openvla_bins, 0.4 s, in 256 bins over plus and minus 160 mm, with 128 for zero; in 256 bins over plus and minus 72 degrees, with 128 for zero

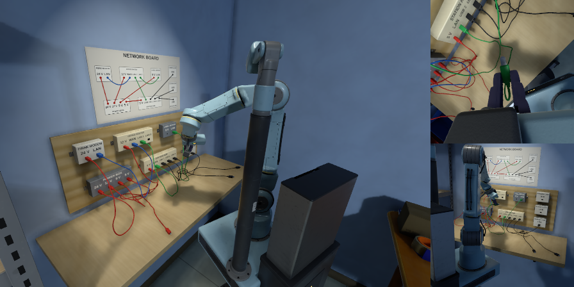R -137 27 930, -22 64 74, 95 -2 30, 13. Base. Camera 1496, 6 -93 -36

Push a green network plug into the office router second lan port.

104 119 132 120 91 131 0 128 128 128
